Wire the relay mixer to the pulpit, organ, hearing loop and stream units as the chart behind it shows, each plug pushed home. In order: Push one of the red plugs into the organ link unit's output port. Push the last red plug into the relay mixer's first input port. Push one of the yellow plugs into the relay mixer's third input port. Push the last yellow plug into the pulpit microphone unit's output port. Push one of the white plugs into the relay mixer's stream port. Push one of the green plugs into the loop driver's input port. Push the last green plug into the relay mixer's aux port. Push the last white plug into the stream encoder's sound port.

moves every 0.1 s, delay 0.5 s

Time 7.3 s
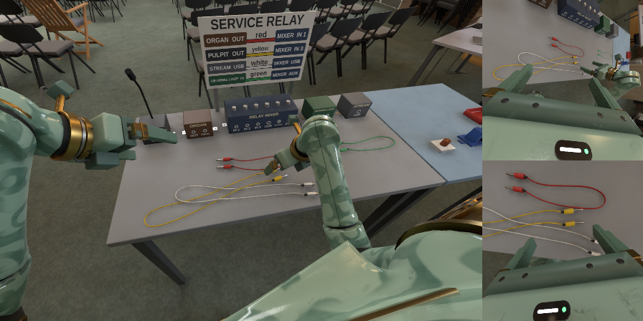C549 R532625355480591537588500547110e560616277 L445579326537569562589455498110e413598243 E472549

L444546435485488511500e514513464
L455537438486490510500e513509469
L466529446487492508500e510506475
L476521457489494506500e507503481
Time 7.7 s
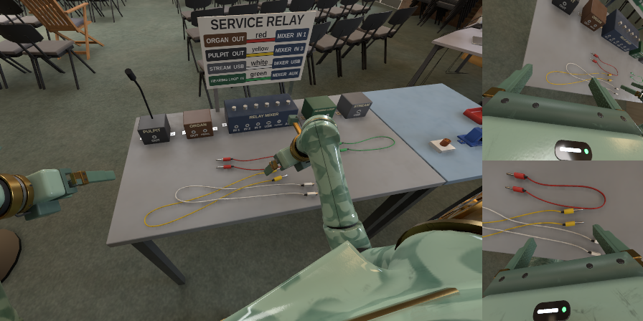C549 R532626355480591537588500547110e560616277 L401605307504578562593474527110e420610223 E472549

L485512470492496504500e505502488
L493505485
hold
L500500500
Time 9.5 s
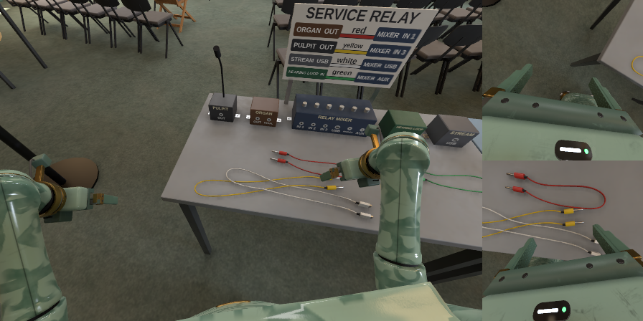C552 R581625330498591542600500506110e574615248 L406625321498591542600500505110e423614239 E497552

hold
hold
B503500500
B507500499
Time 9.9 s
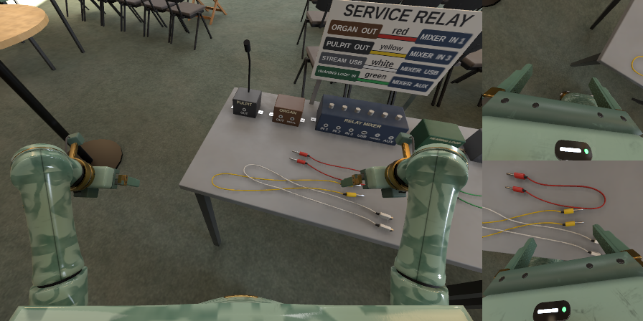C552 R586624326500591542600500500110e575614244 L411625326500591542600500500110e424614243 E500552

B511500499
B516500499
B520500499
B523500498
B526499498
B529499498
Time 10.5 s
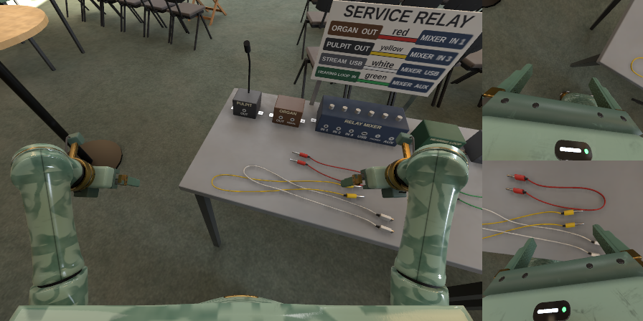C552 R586624326500591542600500500110e575615244 L411625326500591543600500500110e424614243 E500552

B531500498
R500500501 B532500497
B532500497
B531500498
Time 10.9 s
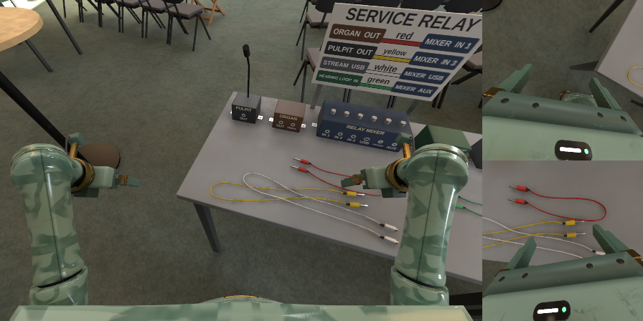C552 R586624326500591542600500500110e575614244 L411625326500591542600500500110e424614243 E500552

B531500498
B530499498
B528499498
B525500498
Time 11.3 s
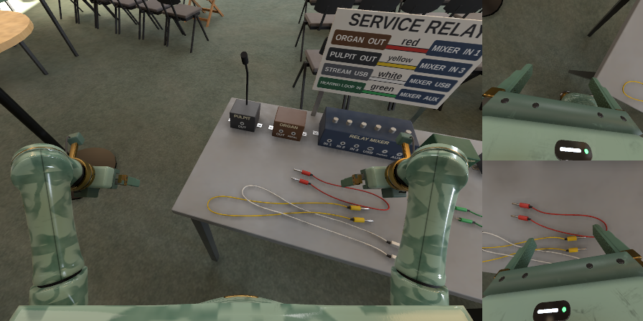C552 R586624326500591542600500500110e575614242 L411625326500591542600500500110e424614241 E500552

B522500498
B519500498
B515500499
B510500499
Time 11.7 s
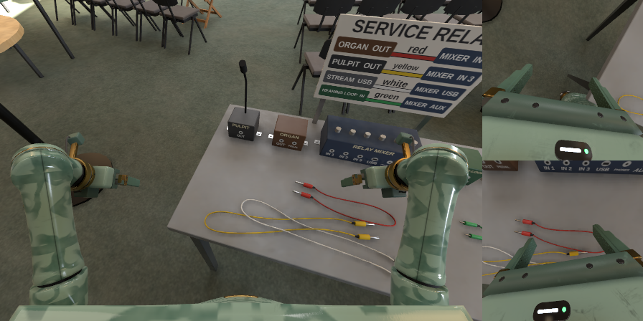C552 R586625326500591542600500500110e575614243 L411625326500591542600500500110e424614243 E500552

B505500500
hold
hold
hold
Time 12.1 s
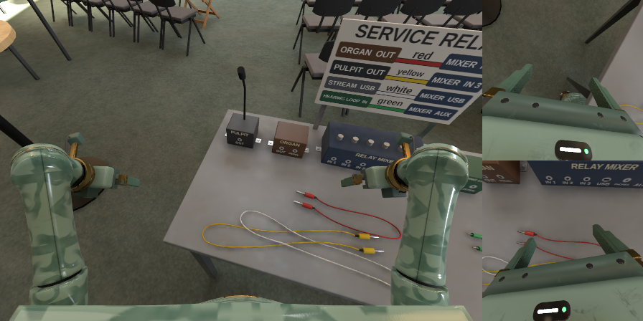C552 R586625326500591542600500500110e575614243 L411625326500591542600500500110e424614243 E500552

hold
R494502501500494500460
R487505501500487500460
R482508501500480500460
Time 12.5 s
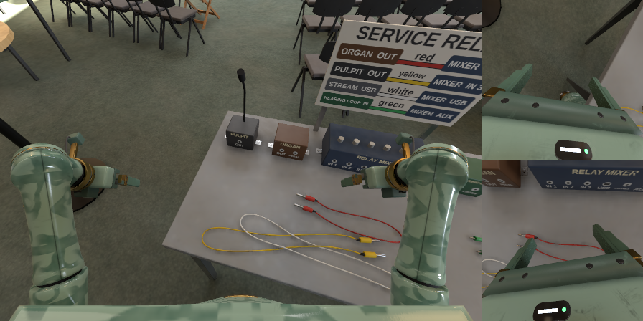C552 R586624326500591542600500500110e575614244 L411625326500591542600500500110e424614244 E500552

R478509502500475500460
R474510503500472501462
R474511502500471501500e505498504
R474512502500471500500e503498506
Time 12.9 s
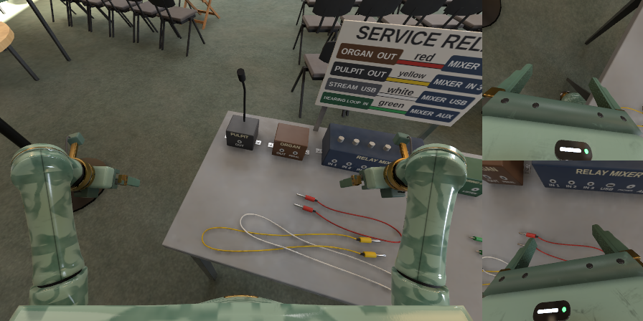C552 R583626327496591542600500510077e576614243 L411625326500591542600500500110e424614243 E500552

R473513502500470500500e504498508
R474514501499470500500e503498510
R475516500499471500500e500498511
R478520500500475501500e496499508
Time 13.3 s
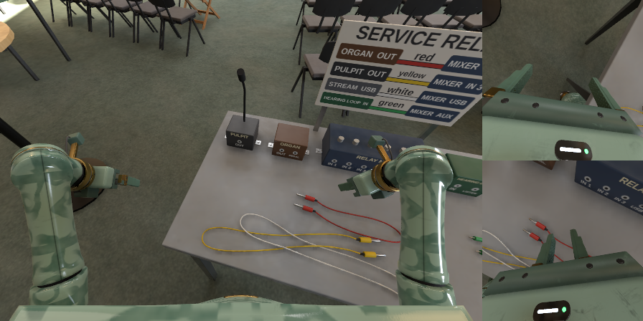C552 R573630328480591537587500548030e579614243 L411625326500591542600500500110e423614243 E500552

R483523500500481501500
R490523500500489500500
R497520500
R500514499
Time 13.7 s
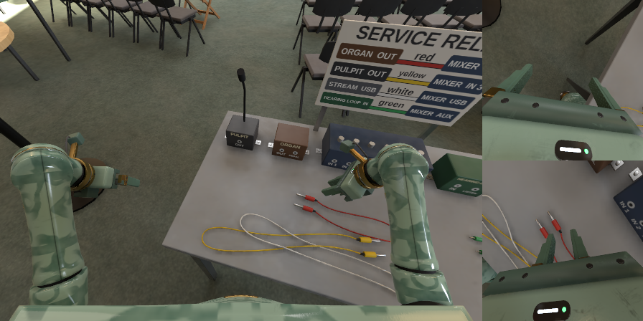C552 R561637328466591524557500582030e580613247 L411625326500591542600500500110e423614243 E500552

R501508499
hold
R500500500
hold
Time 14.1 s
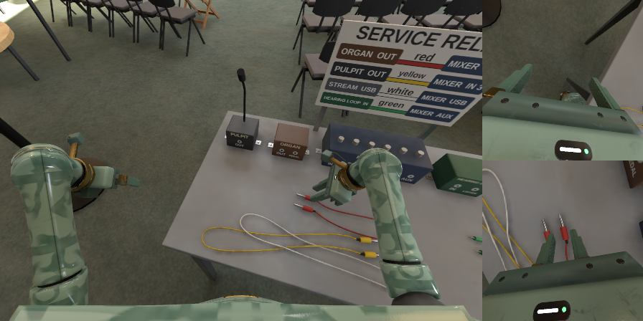C552 R556647328461591517541500591030e578613249 L411625326500591542600500500110e424614243 E500552

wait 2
R500501500500499500500
R500503501500498500500
R500504502500497500500
R500505501500497500500
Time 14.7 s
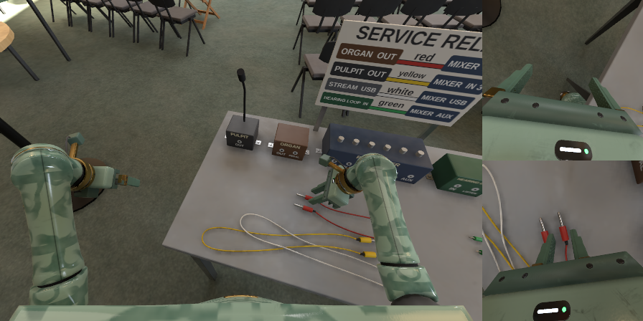C552 R556649328462591517541500591030e578613248 L411625326500591542600500500110e424614243 E500552

R500505500
R501505500
R500505500
R500505500
R500505499
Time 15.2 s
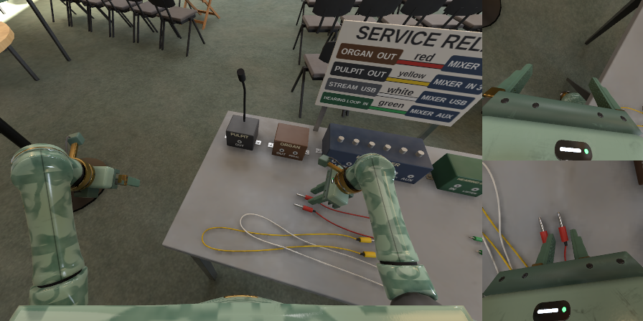C552 R556650329461591516538500592030e578613249 L411625326500591542600500500110e424614243 E500552

R500506499e495501499
R500506500
R500500500
hold
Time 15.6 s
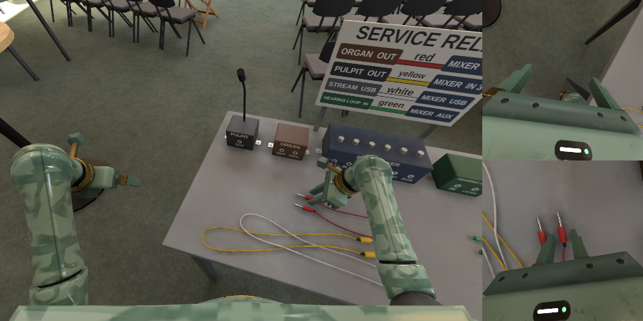C552 R556653329461591516537500593030e578613249 L411625326500591542600500500110e424614243 E500552

hold
hold
hold
hold
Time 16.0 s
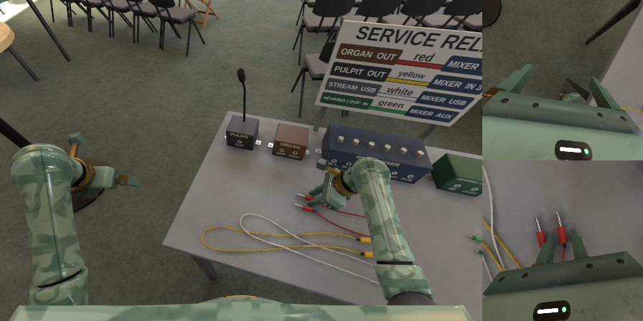C552 R557654329461591516537500593030e577613249 L411625327500590543600500500110e424614244 E500552

R500500500500499500470
R500499500
hold
hold
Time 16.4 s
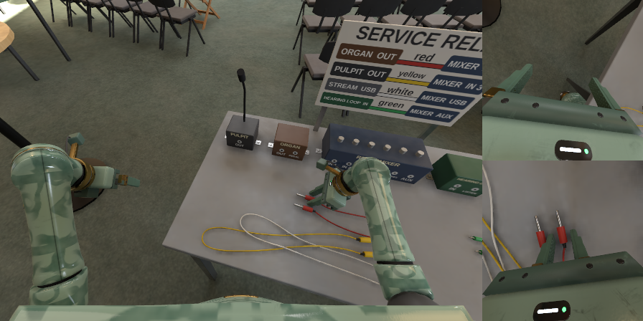C552 R556654329461591516537500593030e577613249 L411625326500591542600500500110e424614243 E500552

hold
hold
hold
hold
R500488500
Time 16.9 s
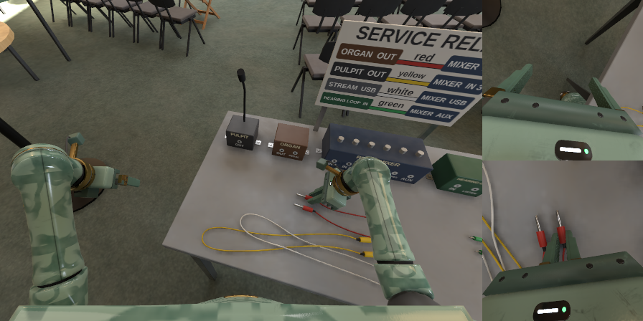C552 R556654329461591515537500593014e577613249 L411625326500591542600500500110e423614243 E500552

R499475500500501500500
R494467503500507500500
R489466507500515500500
R483475511500523500500
R478488513500528500500
R477495515501530500500e466505499
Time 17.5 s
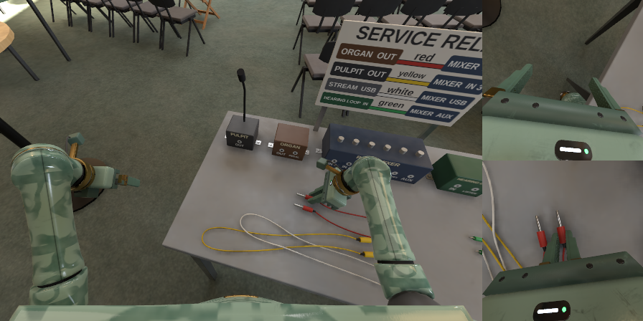C552 R556649329461591516537500593014e578613249 L411625326500591542600500500110e424614243 E500552

R477499515501531500500e462504499
R477502514501532500500
R478503513501532499500
R479503514501532499500
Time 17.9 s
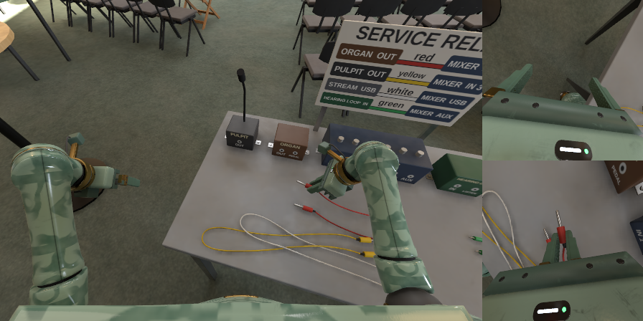C552 R551638333466591525560500580014e572613251 L411625326500591542600500500110e423614243 E500552

R479504515501532500500e474496508
R479505516501531500500e487494515
R481506518501530500500e494492522
R487508522501526500500e496490527
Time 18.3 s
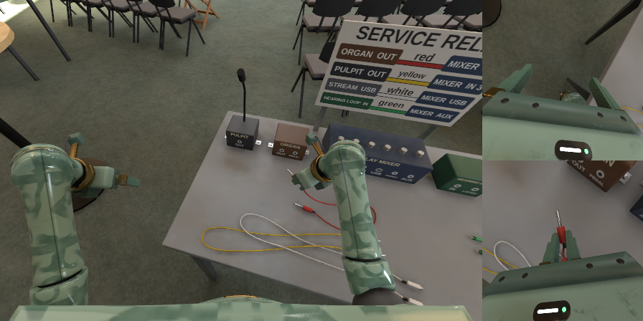C552 R541638339481591538590500544014e556614251 L411625326500591542600500500110e424614243 E500552

R492510526501520501500e494488528
R499509524500511501500
R504507519
R505505512
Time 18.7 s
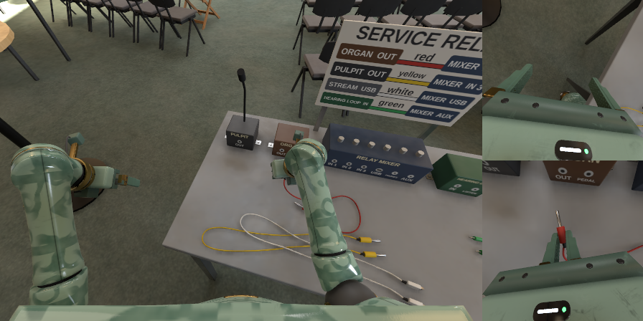C552 R532641346502591542600499497014e549612257 L411625326500591542600500500110e424614243 E500552

R503503507
hold
hold
hold
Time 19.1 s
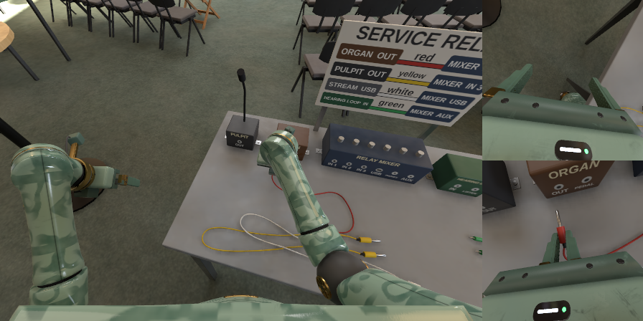C552 R529645356512591540596500473014e547607268 L411625326500591542600500500110e424614243 E500552

hold
hold
R501500501
R503499502
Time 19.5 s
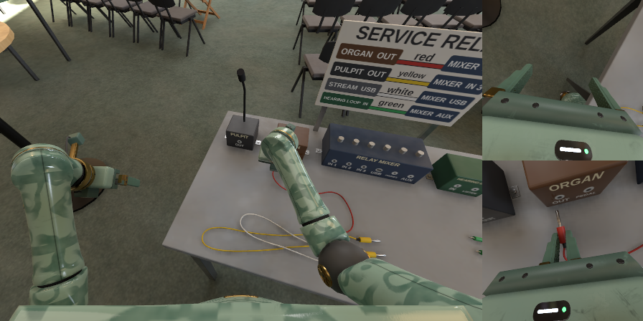C552 R530646359511591541596500473014e548606269 L411625326500591542600500500110e424614243 E500552

R505499502
R505499503
R505499503
R505499503500501500500
R504499503
R503499504
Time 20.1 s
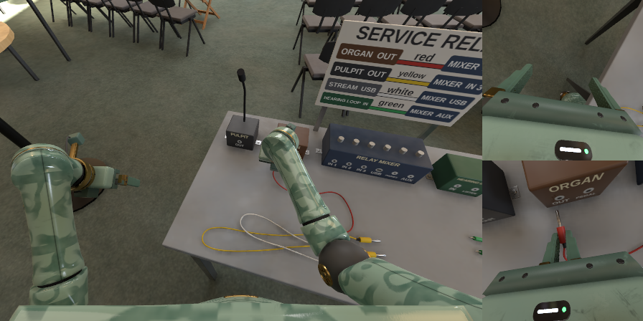C552 R531646360511591541596500473014e549606270 L411625326500591542600500500110e424614243 E500552

R502500505
R502500505
R502499505
R502499505
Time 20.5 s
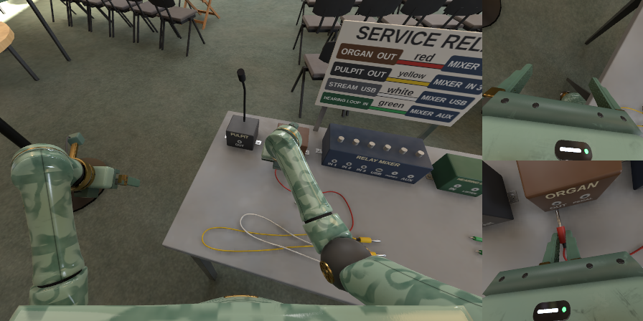C552 R533646361512591540596500472014e549605271 L411625326500591542600500500110e424614243 E500552

R502499505
R502499506
R503498506
R503498506
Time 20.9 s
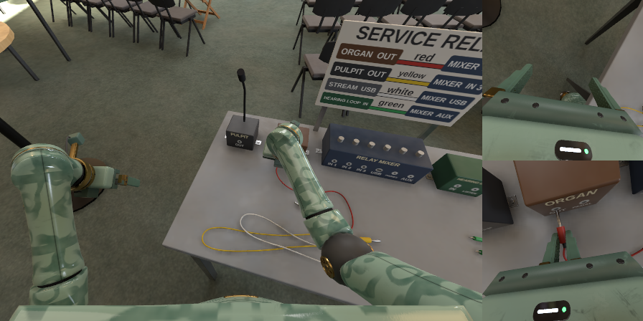C552 R534646363512591540596500472014e550604273 L411625326500591542600500500110e424614243 E500552

R503498506
R503499507
R503499507
R503498506
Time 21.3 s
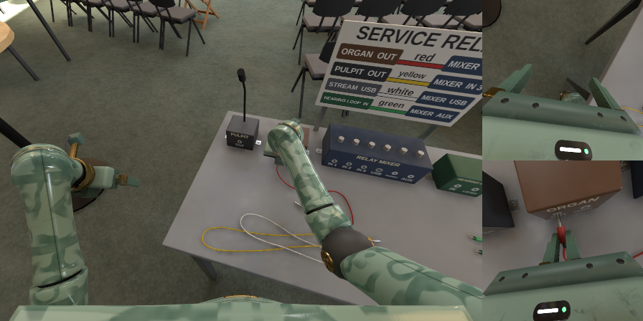C552 R534646366511591540596500473014e550603275 L411625326500591542600500500110e424614243 E500552

R503498507
R504499509
R505499511
R504498510
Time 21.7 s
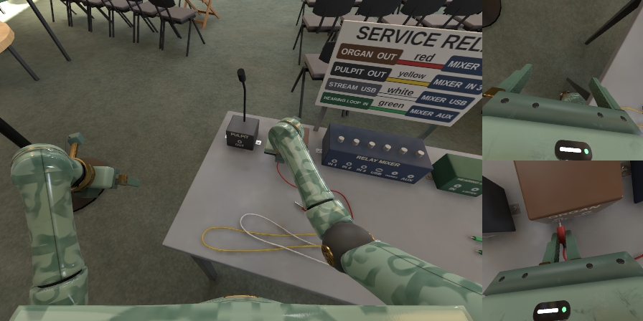C552 R535646368511591540596500473014e551602277 L411625326500591542600500500110e424614243 E500552

R504498508
R504499509
R505499511
R506499513
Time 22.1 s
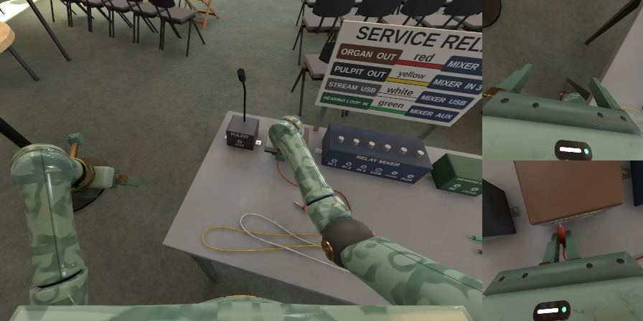C552 R535646370511591539596500473014e551600280 L411625326500591543600500500110e424614244 E500552

R501502502500500500500
hold
hold
hold
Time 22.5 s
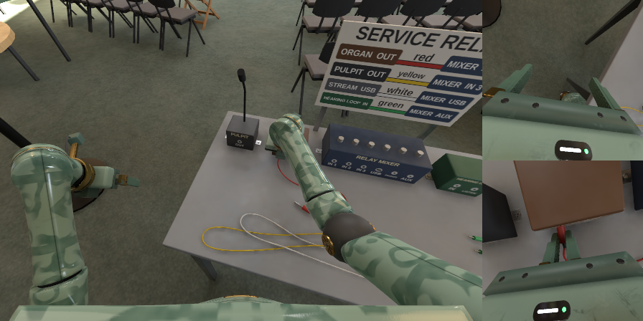C552 R536646372511592539596500473014e551599282 L411624327500590543600500500110e424614244 E500552

hold
hold
R501502502
R500502501
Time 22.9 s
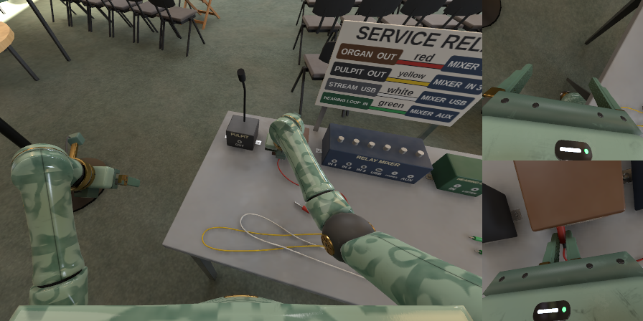C552 R535646371511592538596500473014e550599281 L411625326500591542600500500110e424614243 E500552

hold
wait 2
R500501499499500501517
R500499498498500501500
R498489494
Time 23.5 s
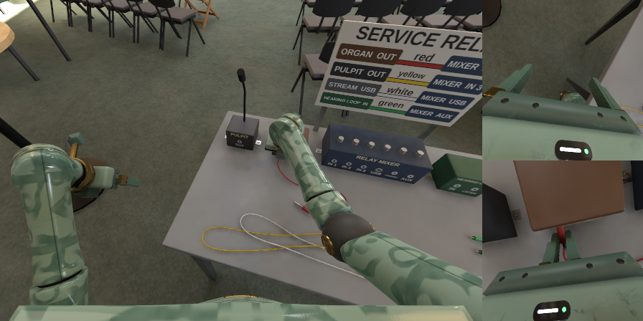C552 R535646371511592539596500473014e550599281 L411625326500591542600500500110e424614243 E500552

R497478488499498500500
R499473479499493500500
R502473472500486500500
R506481468500478500500
R510491465500472500500e522519472
